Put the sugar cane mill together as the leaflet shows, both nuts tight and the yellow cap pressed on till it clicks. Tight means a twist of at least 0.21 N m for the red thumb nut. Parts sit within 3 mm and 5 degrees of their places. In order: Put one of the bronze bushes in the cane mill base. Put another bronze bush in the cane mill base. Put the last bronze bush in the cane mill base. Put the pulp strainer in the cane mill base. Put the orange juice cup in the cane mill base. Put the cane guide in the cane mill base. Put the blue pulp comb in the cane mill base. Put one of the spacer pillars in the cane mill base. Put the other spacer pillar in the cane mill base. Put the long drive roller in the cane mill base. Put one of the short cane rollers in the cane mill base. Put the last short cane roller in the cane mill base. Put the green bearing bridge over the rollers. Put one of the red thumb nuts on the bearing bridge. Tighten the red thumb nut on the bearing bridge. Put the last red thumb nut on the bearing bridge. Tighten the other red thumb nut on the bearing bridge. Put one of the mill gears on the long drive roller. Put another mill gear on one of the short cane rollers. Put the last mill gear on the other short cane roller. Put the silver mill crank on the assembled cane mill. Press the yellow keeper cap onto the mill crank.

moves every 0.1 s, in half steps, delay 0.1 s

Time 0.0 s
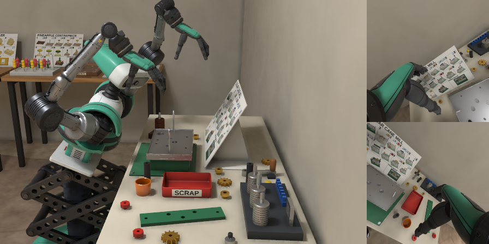C519 R467585576500600500600500498096t515488623i521606624m504606625r487607622l472604602e388597559 L507570654500600499400500501096t515512623i521394624m504394625r487393622l472396602e463578715

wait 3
Re498496496 L500502500e505496507
R500502500 Le507492511
Re492492491 L500500500e506488515
Re492492491 Le506488515
Re492488491 Le507486516
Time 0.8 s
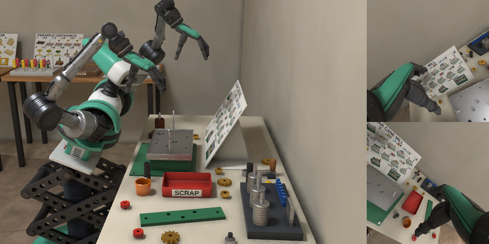C519 R467585576500600500600500498096t515488623i521606624m504606625r487607622l472604602e387597558 L507570654500600499400500501096t515512623i521394624m504394625r487393622l472396602e463577716

Re492488488 L502502501e508484519
R503502500e490486487 Le508482519
Re489484486 Le506480521
R500500500e489482486 Le505476519
Re486482486 Le504474521
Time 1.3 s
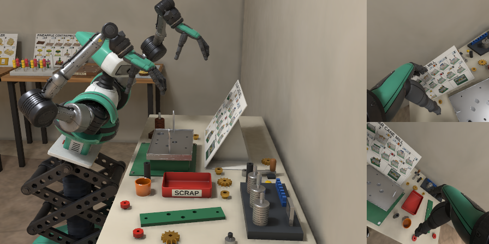C519 R467585576499600500600501498096t515488623i521606624m504606625r487607622l472604602e384593555 L507570654500600499400500501096t515512623i521394624m504394625r487393622l472396602e465572721

Re486480486 Le504474521
Re483478489 Le501472521
Re482474490 Le499472520
R500502500e481472492 L500502500e499472520
R501500498e477468494 Le498470519
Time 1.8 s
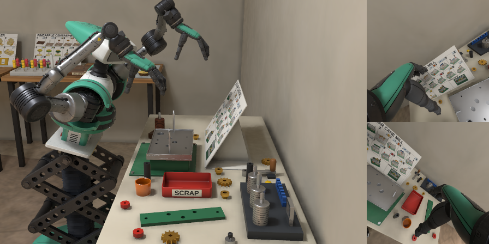C519 R467585576499600500600501499096t515488623i521606624m504606625r487607622l472604602e381588552 L507570654500600499400500501096t515512623i521394624m504394625r487393622l472396602e465566726

Re475466495 Le496470517
Re476464498 Le497472516
Re474462500 Le496472515
R500500500500502500500e474460500 Le496472515
Re473456501 Le494470513
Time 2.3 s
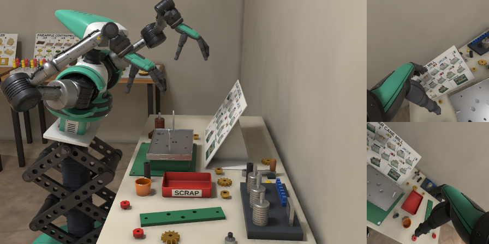C519 R467585576499600500600501499096t515488623i521606624m504606625r487607622l472604602e375580551 L507570654500600499400500501096t515512623i521394624m504394625r487393622l472396602e465558730

Re473454501 Le494470513
Re475452503 L499500502e493470512
R500498500e477454502 Le493470512
Re480456502 Le494472511
Re482458500 L500498500e494472508
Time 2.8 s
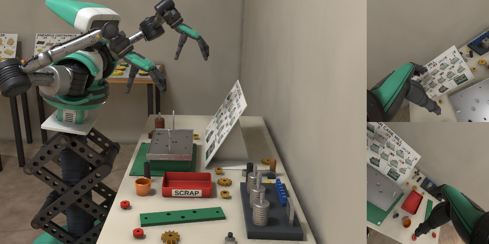C519 R467585576499600500600501498096t515488623i521606624m504606625r487607622l472604602e369568551 L507570654500600499400500501096t515512623i521394624m504394625r487393622l472396602e463551733

Re482456500 Le494472508
Re484456500 Le494472508
Re484456500 Le494472508
Re487456500 Le494472508
Re488454498 Le495472506
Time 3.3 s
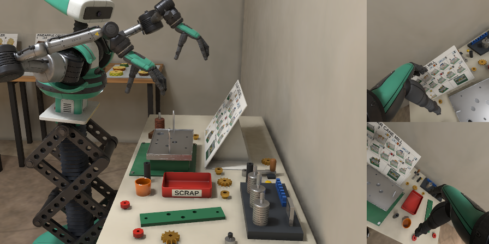C519 R467585576499600500600501498096t515488623i521606624m504606625r487607622l472604602e365558551 L507570654500600499400500501096t515512623i521394624m504394625r487393622l472396602e462544735

R500498500e490452500 Le495470506
Re491452498 Le495470506
Re493454499 Le495472506
Re494460498 L500498500e496474505
Re496468499 Le497480503
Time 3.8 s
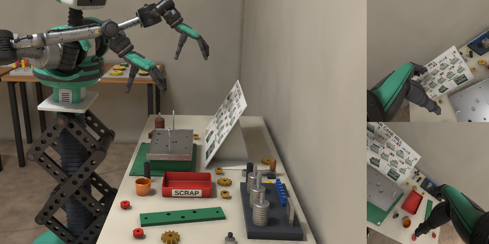C519 R467585576499600500600501498096t515488623i521606624m504606625r487607622l472604602e362546551 L507570654500600500400500501096t515512623i521394624m504394625r487393622l472396602e460536736

Re498474499 L500496500e497482503
R500498500e498478499 Le497486503
Re498480499
hold
Re500488500 Le499494502
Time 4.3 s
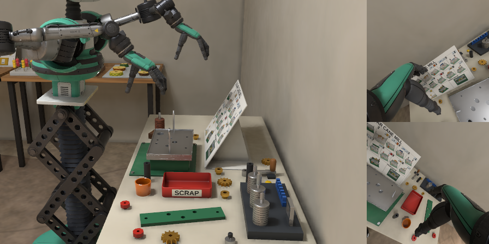C519 R467585576499600500600501498096t515488623i521606624m504606625r487607622l472604602e362539550 L507570654500600499400500501096t515512623i521394624m504394625r487393622l472396602e460532737

R500498500
hold
hold
hold
hold
hold
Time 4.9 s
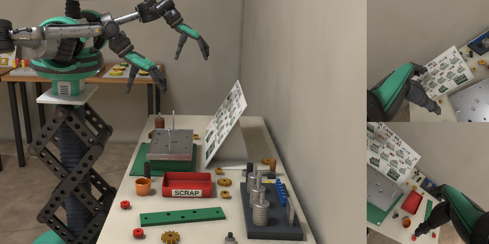C519 R467585576499600500600501498096t515488623i521606624m504606625r487607622l472604602e362538550 L507570654500600499400500501096t515512623i521394624m504394625r487393622l472396602e460531737

Li501500500r500507501l500501500
Li502500500m501500500r500533498l502518507
Lm502500500r502562474l505549500
Li502500500r502556453l507563475
Lr503533451l505546453
Lr502508471l503518460
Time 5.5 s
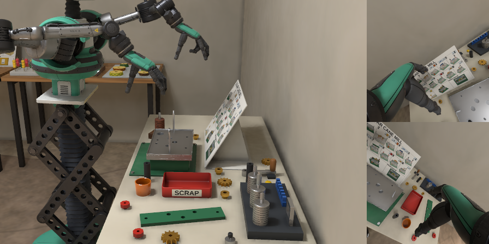C519 R467585576499600500600501498096t515488623i521606624m504606625r487607622l472604602e362538550 L507570654500600499400500501096t515512623i523395624m506394625r490458588l477455593e460531737

Ll500501479
Ll501500496
L502514507500508500500t500495501i500508501m500505500r500499496l501499496
L504548521500522500500t500490501i500514501m500511500
L506580533500534500500t500489501i500514501m500512500l500499498e499544561
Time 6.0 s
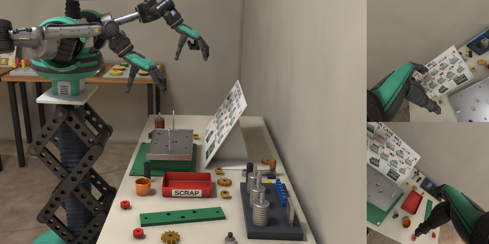C519 R467585576499600500600501498096t515488623i521606624m504606625r487607622l472604602e362538550 L507572655500600500400500505096t515510624i524399625m506396625r490460568l479461561e460532738

L508594540499540502500t500487500i500511500m500512500e494550570
L510592539499540502500t500488500i500511500m500512500e490552566
L508594538499540502500t500487500i500511500m500512500e487552560
L506592536500540500500t500493500i500504500m500511500
L508594538500542500500t500495500i500503500m500505500
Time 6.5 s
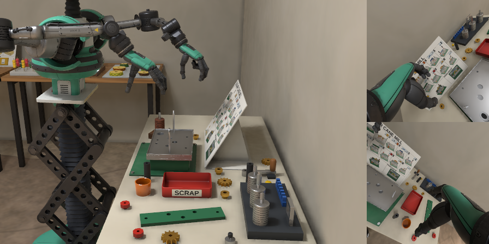C519 R467585576499600500600501498096t515488623i521606624m504606625r487607622l472604602e362537550 L510595664499600500407500538058t515491624i524419626m506416625r490460566l479461560e458544753

L508592538500540500500t500501500m501500500
L508592538498540499500t500494500i500504500m500501500r500500499l500500499
L508592538497540500500t500499500i500501500l501500500e483540530
L510592539499540502500t500496500i500502500l501500500e484534526
L511590537500540500500t499500500i500499500m500501500l500500501
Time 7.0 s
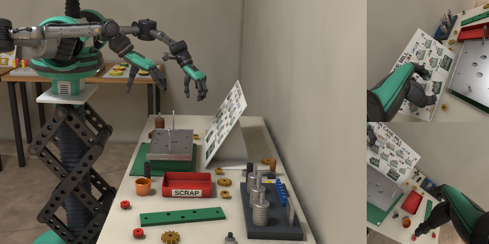C519 R467585576499600500600501498096t515488623i521606624m504606625r487607622l472604602e362537550 L512618673499600500426500568051t515486624i524421626m506420625r490460566l479461559e454556763

L509592536498540499500
L509592536498540499500
L508592538498542499500
L508592538500542500500
L509592536500542500500t501500500
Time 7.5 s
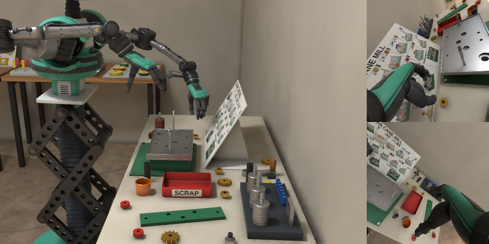C519 R467585576499600500600501498096t515488623i521606624m504606625r487607622l472604602e362538550 L514642683499600500454500589050t514486624i524421626m506421625r490460566l479461560e452567765

L509588530500536497500
L505580519500526497500e497546472
L503562513501514498500e499530476
L501534506501506498500
L500514503
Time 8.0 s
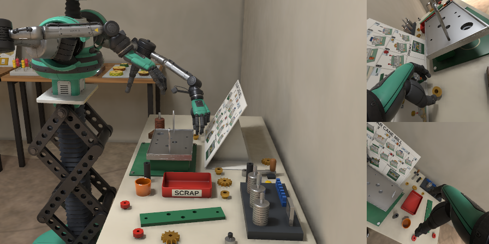C519 R467585576499600499600501498096t515488623i521606624m504606625r487607622l472604602e362537550 L515661688499600500475500597050t515486624i524421626m506421625r490460566l479461560e451580759

hold
L502500501500502500500
L500500500
L500500500500500500500
hold
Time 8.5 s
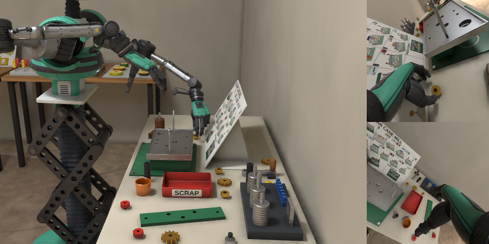C519 R467585576499600500600501498096t515488623i521606624m504606625r487607622l472604602e362537550 L516662689500600500476500597050t515486624i524421626m506421625r490460566l479461560e451581758

hold
L495508509t500498500i500503500m500502500
L490518518t500497500i500502500l500500499
L490528518t500490499i500505499m500505499r500500499l500500498
L495528509t500498500i500502500m500501500r500500501l501500500
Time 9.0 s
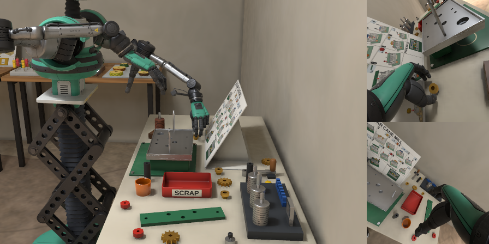C519 R467585576499600500600501498096t515488623i521606624m504606625r487607622l472604602e362537550 L514664691500600500476500597047t515484624i524423626m506422625r490460566l479461560e450582759

L499518502t500493499i500504499m500504499r500500499l500500499
Lt500503500i500499500m500499500r500500501l500500501
hold
hold
hold
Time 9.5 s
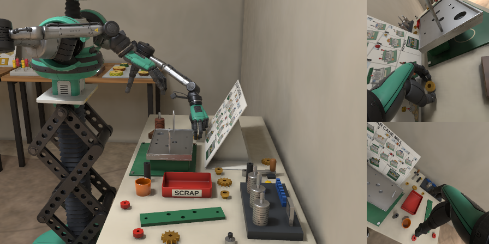C519 R467585576499600500600501498096t515488623i521606624m504606625r487607622l472604602e362537550 L514668691500600500476500597042t515481624i524424625m506424625r490460566l478461559e449584758

Lt500496500i500504500m500504500
hold
Li500504500
Lt500497500i500504500m500504500
Lt500497500i500504500m500504500
Li500504500
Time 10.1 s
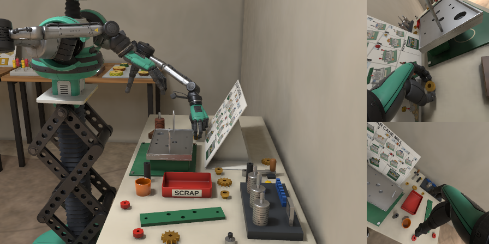C519 R467585576499600500600501498096t515488623i521606624m504606625r487607622l472604602e362537550 L514667691500600500476500597035t515478624i524429625m506428625r490460566l478461560e449584758

Lt500497500i500504500m500504500
Lt499497500i500504500m500504500
Li500504500
Lt499500500i500504500m500504500
Lt500502500i500499500m500504500
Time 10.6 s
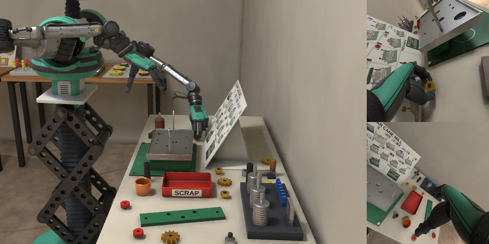C519 R467585576499600500600501498096t515488623i521606624m504606625r487607622l472604602e362537550 L514667691500600500476500597025t515474624i524434625m506434625r490460566l478461560e449584758

Lm500504500
Lt501493499i499502500m500500499r500500499
Lt501486498i499506499m500501499r500500497l501500497
Lt501490498i499505499m500500499
Lm500503499r500500497
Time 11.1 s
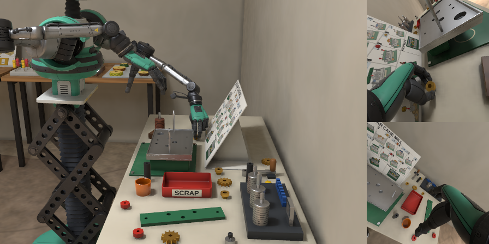C519 R467585576499600500600501498096t515488623i521606624m504606625r487607622l472604602e362537550 L514667691500600500476500597023t515473624i524435626m506436625r490460565l479461559e449584758

Lt501492498i499506498m500504499r500500497l501500497
Lt501490498i499507498m500505498
Lr500500497
L500496500t501489497r500500497l500500498
L499470502m500504499l500500498
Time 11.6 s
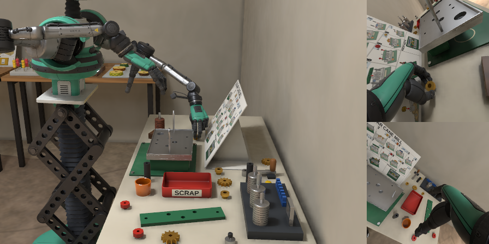C519 R467585576499600500600501498096t515488623i521606624m504606625r487607622l472604602e362537550 L514668691500600500476500597022t515473624i523435625m506436624r491460561l479461555e449584758

L499440502
L500408500i499507498r499499498l500499498e499450536
L500390500e502442535
L500380500t501488497i499508498m500505498e502438533
L498382499t501486497i499509498m500506498r500499499l500499499e497446529
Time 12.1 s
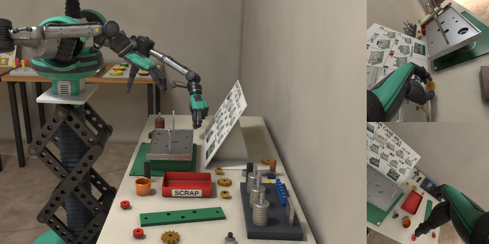C519 R467585576499600500600501498096t515488623i521606624m504606625r487607622l472604602e362537550 L514651691501600500476500597022t515473624i523435625m506436625r490460557l479460552e449575764

L495390491499496502500t501484496e497452523
L490402484499492502500m500507498r500498499e499454517
L480424468499486502500i499509497l500499500
L474440453500480500500i499510497
L464462434500474500500
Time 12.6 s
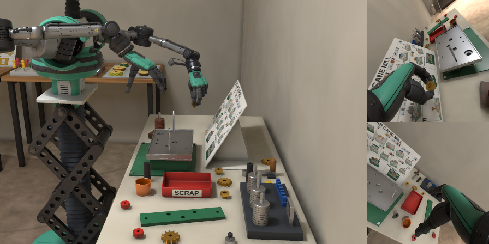C519 R467585576499600500600501498096t515488623i521606624m504606625r487607622l472604602e362537550 L512626688501600500470501596021t515472624i524436626m506436625r490458556l478459551e449563770

L458476422500468500500
L450492413499462502500
L448496406499460502500
L446500404497460500500
L446500404498458499500
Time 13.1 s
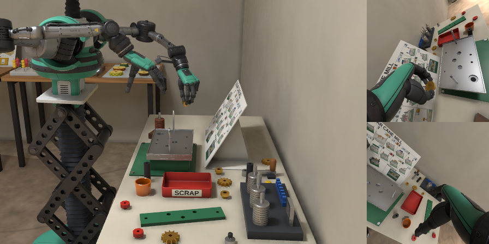C519 R467585576499600499600501498096t515488623i521606624m504606625r487607622l472604602e362537550 L501620669500600499445501584021t514472624i524436625m507437625r490457556l478458551e453558765

L448502406498458499500e534508427
L451504408498460499500e533510416
L460522423499466502500
L467544442499474502500
L483576468500486500500t503484496m499507497
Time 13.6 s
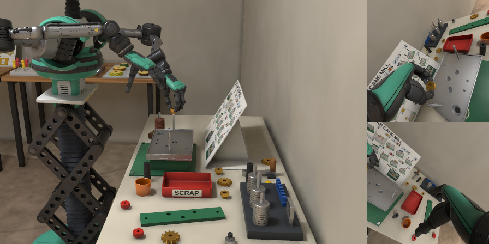C519 R467585576499600499600501498096t515488623i521606624m504606625r487607622l472604602e362537550 L489622646501600498421502561021t514472624i524436625m507437625r490457556l478458551e461560747

L493596486498494499500t503487497i498508498m499506498
L498594499t503485496i498509497m499506497e493546484
L499576502t502484495m500506497
L499548502
L499528502
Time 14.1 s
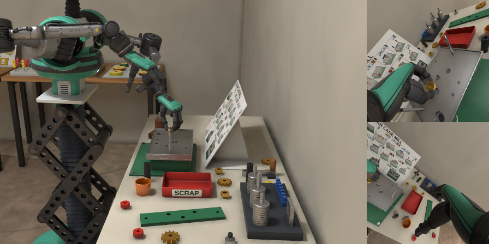C519 R467585576499600499600501498096t515488623i521606624m504606625r487607622l472604602e362537550 L486642642501600498417502556021t516473624i524436625m506437625r490457556l478458551e460572739

L500510500t501486496m500505498
Lt501490498i499507498m500503499
hold
hold
Lt501489497
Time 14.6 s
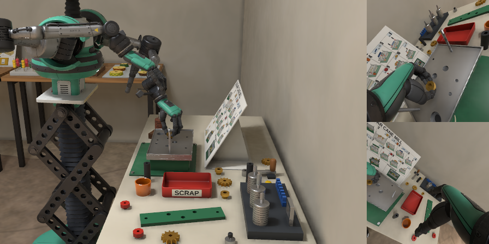C519 R467585576499600500600501498096t515488623i521606624m504606625r487607622l472604602e362537550 L486646642501600498417502556022t515473624i524436625m506437625r490457556l478458551e459574739

hold
hold
L499502504
L498504509502500501500
L495506512
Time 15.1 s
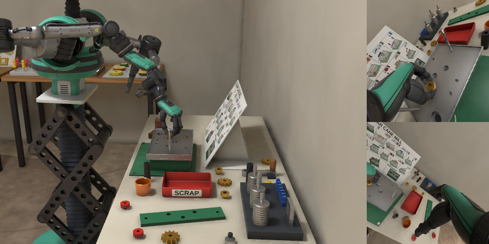C519 R467585576499600500600501498096t515488623i521606624m504606625r487607622l472604602e362537550 L486646642501600498417502556022t515473624i524436625m506437625r490457556l478458551e459574739

L497506510502500501500
L499506507
L500504503
hold
hold
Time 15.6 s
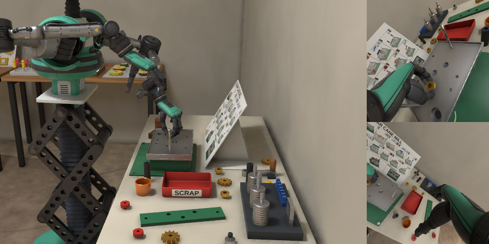C519 R467585576499600500600501498096t515488623i521606624m504606625r487607622l472604602e362537550 L486648644500600499417501556022t515473624i524436625m506437625r490457556l478458551e459574740

L498500499
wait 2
L500502500
L500508500
L500512500
L500508500
hold
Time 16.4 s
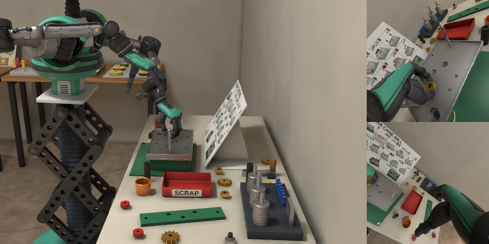C519 R467585576499600500600501498096t515488623i521606624m504606625r487607622l472604602e362537550 L486650644500600499417501556022t515473624i524436625m506437625r490457556l478458551e459575740

Lt500488497
Lt500489497
hold
hold
Lt500495499i499503499m500502499
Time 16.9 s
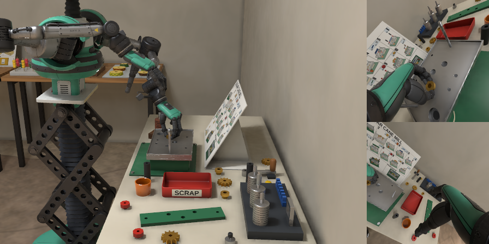C519 R467585576499600500600501498096t515488623i521606624m504606625r487607622l472604602e362537550 L486650644500600499417501556022t515473624i524436625m506437625r490457556l478458551e459576740

Lt501500500i500500501m500501500
Lt500501500i500499500m500499500
Lt500502500i500498500m500498500
Lt500502500i500497500m500497500
Lt500502500i500497500m500497500
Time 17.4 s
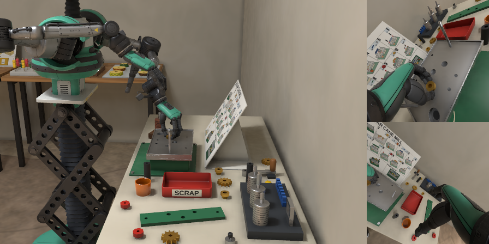C519 R467585576499600500600501498096t515488623i521606624m504606625r487607622l472604602e362537550 L486650644500600499417501556026t515475624i524434626m506435625r490457556l478458551e459576740

L500500500t500506500i500493500m500493500r500500503l501502502
Lt500504500i500492499r500501504l500501503
Li500495499m500495500r500503504l501502506
Li500498500r500502505
Lt501500500r500501505l500500503
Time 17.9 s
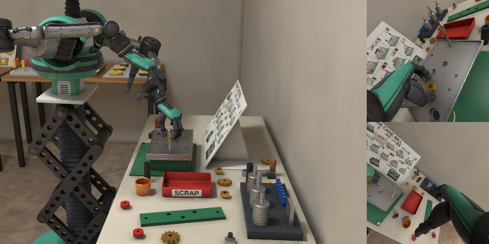C519 R467585576499600500600501498096t515488623i521606624m504606625r487607622l472604602e362537550 L486650644500600499417501556038t514480624i524426625m506427625r490460560l479460555e459576740

Ll500500502
Li500501500r500500502l500500502
Lr500500502
L500494500
L500486500t500500501
L500472500
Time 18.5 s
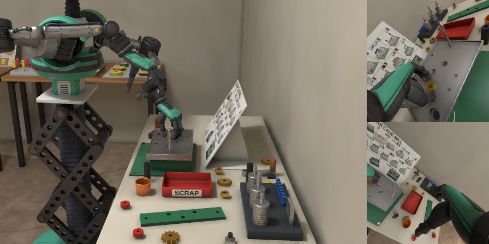C519 R467585576499600500600501498096t515488623i521606624m504606625r487607622l472604602e362537550 L486650644500600499417501556038t515480624i524427625m506427625r490460566l479460559e459575740

L499460502e507474504
L499462502
L500478500t500500499
L500494500
hold
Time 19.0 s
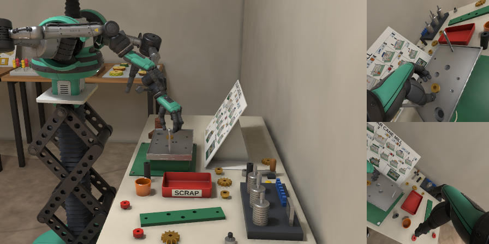C519 R467585576499600500600501498096t515488623i521606624m504606625r487607622l472604602e362537550 L486642644500600498417501556038t515480625i524427625m506427625r490460566l479460559e460571741

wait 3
Ri501500500r500492501l500499501
Ri502500500m501500500r500462496l502480507
Rm502500500r502437471l505448499
Ri502500500m502500500r502445450l507437472
Rr502471451l505457452
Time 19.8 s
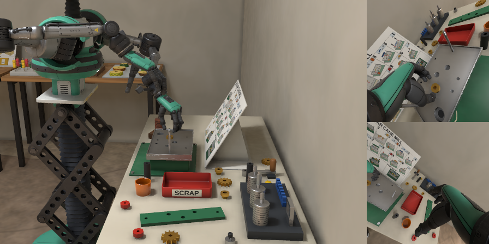C519 R467585576499600500600501498096t515488623i523605624m505606625r487568617l473582609e362537550 L486642644500600499417501556038t515480624i524427625m506427625r490460566l479460559e460571741

Rr501494471
Rl500500481
Rr501501497
R518518494500506500500t500505501i500492501m500494500l501500498
R547550484500516500500t500511501i500486501m500489500r500501499
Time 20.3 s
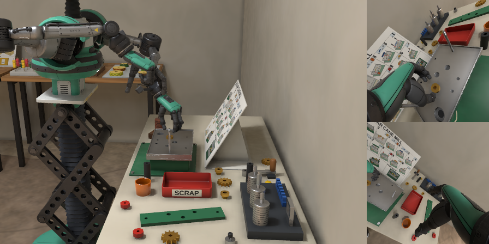C519 R467585576499600500600501498096t515488623i524605624m506606625r490540567l478539561e362537550 L486642644500600499417501556038t515480624i524427625m506427625r490460566l479460559e460571741

R571576476500524500500t500511501i500486501m500488500
R582586472500528500500t500513500i500489500m500488500
R585588472498528499500t500513500i500489500m500488500
R582588472500528497500t500513500i500489500m500488500
R580586472500528497500t500506500i500496500m500490500
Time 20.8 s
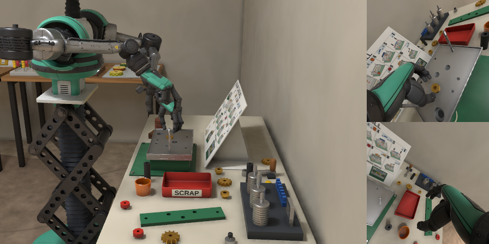C519 R483602571499600500598501480069t515504624i524587626m506590625r490540566l479539560e380543545 L486642644500600499417501556038t515480624i524427625m506427625r490460566l479460559e460571741

R581584471498528499500t500505500i500497500m500495500
R582586472498528499500t500501500m500499500
R582588472498528499500t500509499i500494499m500497499r500500498l500500498
R582588472498528499500t499500500i500499500m500499500r500499500l500500499
R581586471498528499500t500507500i500496500m500495500r500500499l500500499
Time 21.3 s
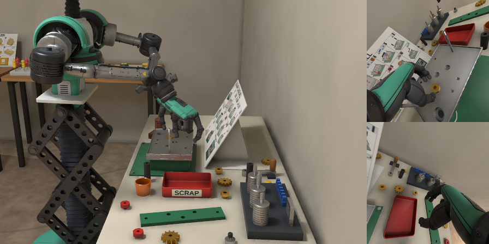C519 R503624564499600501591501458051t515513624i524579625m506581625r490540566l479539560e401559545 L486642644500600499417501556038t515480624i524427625m506427625r490460566l479460559e460571741

R581586471500528497500t500498500i500502500m500500501r500500501l500500501e584560540
R581586471500528497500t500499500
R584584470497528497500m500502500
R582586472497528497500
R570582477498524499500
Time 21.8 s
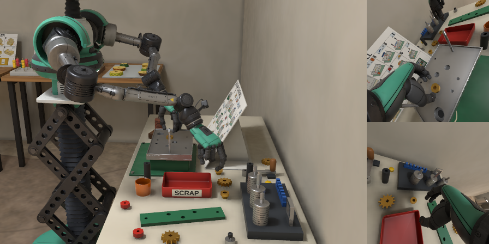C519 R523645556499600501579501438049t515515624i524579625m506579626r490540566l479539560e422575556 L486642644500600499417501556038t515480624i524427625m506427625r490460566l479460559e460571741

R547576484498518499500
R526558490497510497500
R512534495497506497500
R505512497
hold
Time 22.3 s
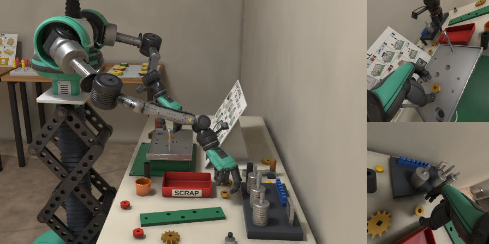C519 R534662553499600500570501429050t515515624i524579625m506579625r490540566l479539560e436584571 L486642644500600499417501556038t515480624i524427625m506427625r490460566l479460559e460571741

hold
hold
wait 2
R496510507t500502500m500499500
R494520513501500498500t501507500i500497500m500497499r500500499l500500499
R494530513t500503500i500498500m500498500r500500501l501500500
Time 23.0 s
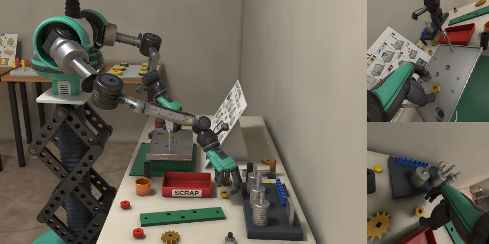C519 R534663553500600500569500428049t515515624i524579625m506579625r490540566l479539560e436584571 L486642644500600499417501556038t515480624i524427625m506427625r490460566l479460559e460571741

R496528507t500504500i500498500m500498500r500500499
R497518503t500498500i500499500r500500501
R500506500
Rt500498500
hold
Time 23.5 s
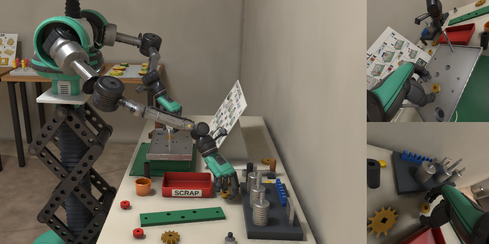C519 R533668555500600500570500428044t515518624i524577625m506577625r490540566l479539560e437587573 L486642644500600499417501556038t515480624i524427625m506427625r490460566l479460559e460571741

hold
Rt500505500i500495500m500495500
hold
Rm500495500
Rt500504500i500496500m500495500
Rt500504500i500496500m500495500
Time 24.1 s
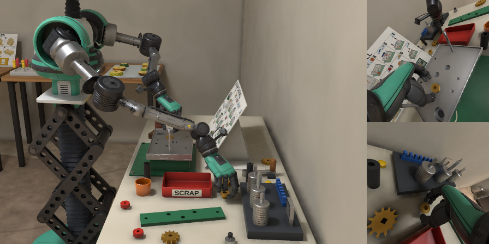C519 R533668555500600500570500428035t515522624i524572625m506571625r490540566l479539560e437587573 L486642644500600499417501556038t515480624i524427625m506427625r490460566l479460559e460571741

Ri500496500m500495500
Rt500504500i500496500m500495500
Rt500504500i500496500m500495500
Rt500504500i500496500m500495500
Rt500499500i500495500m501500500
Rt500505499i500499500m500498499r500500499
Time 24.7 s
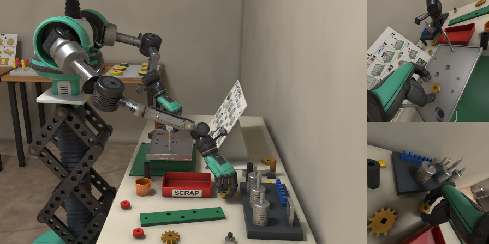C519 R533668554501600500570500428024t515526625i524565625m506564626r490540566l479539560e437587573 L486642644500600499417501556038t515480624i524427625m506427625r490460566l479460559e460571741

Rt501512497i499497499m500495498r500500497l500500498
Rt501517495i499496498m500493497l500500497
Rt501513497m500494498r500500497
Ri499494498m500493497r500500497l501500497
Rm499492497r500500497
